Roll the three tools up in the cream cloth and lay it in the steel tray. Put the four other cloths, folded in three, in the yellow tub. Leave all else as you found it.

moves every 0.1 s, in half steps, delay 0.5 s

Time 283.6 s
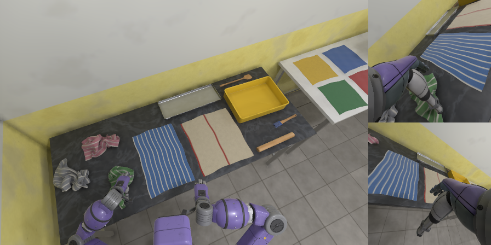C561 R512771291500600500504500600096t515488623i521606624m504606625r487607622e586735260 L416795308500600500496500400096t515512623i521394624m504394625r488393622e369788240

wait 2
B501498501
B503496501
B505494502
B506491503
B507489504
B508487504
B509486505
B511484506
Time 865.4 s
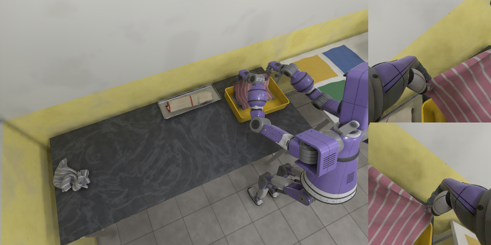C561 R653786515492597524468475591000t515539625i520551626m504549625r488546622e719769435 L601786497491597523532525409000t510459623i518449625m503448626r487453622e611766392

hold
hold
hold
R502508494 L500508494
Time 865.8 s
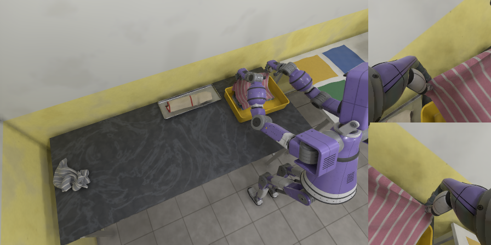C561 R652786517491597524468474591000t515539625i520551626m504549625r488546622e718768435 L601786499491597524532525409000t510459623i518449625m503448626r487453622e612765392

R504516489 L502516488
R506524483 L504524482
R507526479e520520490 L506528479
R509534474 L509532474
R510534472 L510532472
R511534470 L511534470
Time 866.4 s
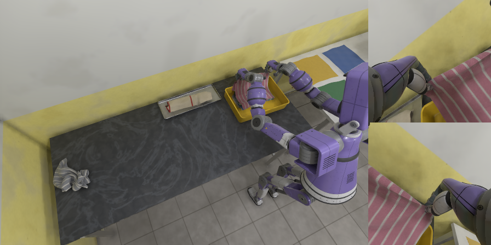C561 R653788516491597524468474591000t515539625i520551626m504549625r488546622e719770434 L601788498491597524532526409000t510459623i518449625m503448626r487453622e612767391

R513532469498500499500 L511534468
R513532469 L511534468498502499500e492526469
R511532470498500499500 L511532468e491522471
R511534470 L511532470498500499500
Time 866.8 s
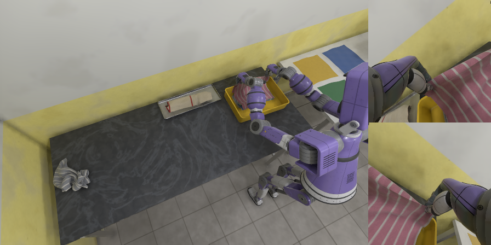C561 R654794511491597525468474591000t515539625i520551626m504549625r488546622e723775431 L602794493491597524532526409000t510459623i518449625m503448626r487453622e611774386

R513534469498500499500 L511534470
R513534469496500499500 L511534470496500499500
R511534468 L511534468
R511532468 L512532466
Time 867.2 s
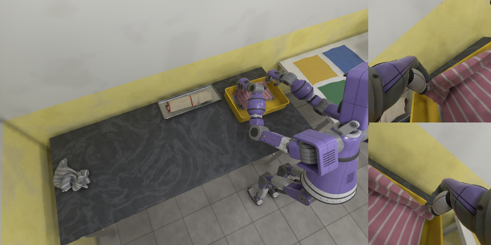C561 R657801504491597524468475591000t515539625i520551626m504549625r488546622e728781427 L605801486491597524532525408000t510459623i518449625m503448626r487453622e610780379

R512530466 L511530464
R513526464 L513526464
R513524464 L513524464
R515520465 L512520466
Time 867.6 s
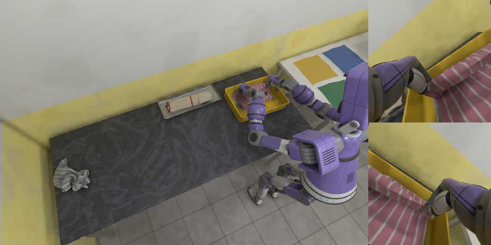C561 R659808498492597522468476592000t515539625i520551626m504549625r488546622e732786422 L607808479492597522532523408000t510459623i518449625m503448626r487453622e610785373

R511514468e522510487 L511514470
R509510476 L509510476
R507506486 L506506483
R503504491 L503502491
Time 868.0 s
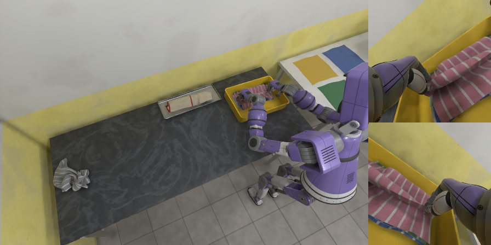C561 R662814490492597522468477592000t515539625i520551626m504549625r488546622e736790416 L610814472492597522532523408000t510459623i518449625m503448626r487453622e610790365

L501502496
R500500500
hold
hold
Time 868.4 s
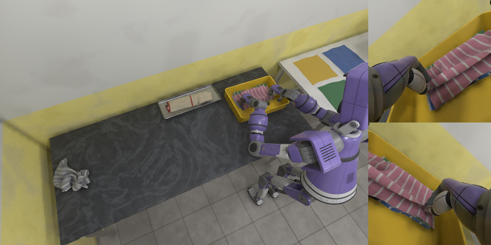C561 R664817484492597522468476592000t515539625i520551626m504549625r488546622e740792414 L612817466492597522532523408000t510459623i518449625m503448626r487453622e610792360

hold
hold
hold
R501496496502500501500r500501500 L501496496503500499500
R503492492504500501500t502518493i500491496m500498498r499505500 L503492492504498499500t507487495i502508497m502504497r500496500
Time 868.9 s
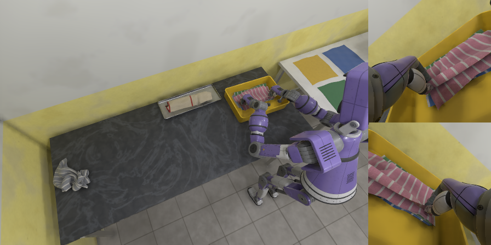C561 R664817483492597522468477592000t515539625i520551626m504549625r488546622e740793413 L612817465492597522532523408000t510459623i518449625m503448626r487453622e610792359

R505494493t501502498i501504500m500509500r500510500 L500494494504498501500t505501500i502495500m501494499r500487500
Rt500490500i501513501m500512500r499520502 L501496498t505512501i502487500m501488499r500484500
R500500500t500487500i501513499m500514500r500514500 L500500500t505514501i501486500m501488499r500490499
Ri500511499m500510501 Li500489500m501491500r500492500
Rt500495500i500504499m500505500r501502499 Lt500504500i500496500m500497500r500496500
Rt500499500m500501500
Li500501500m500501500
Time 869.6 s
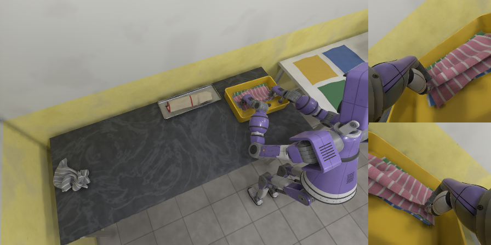C561 R665816482492597524468475591000t515540624i521554626m504554625r487554622e741793412 L613816464492597524533525409000t512460623i521446625m504444625r487445622e610793358

hold
hold
R500486500 L500486500
R501468498 L501470498
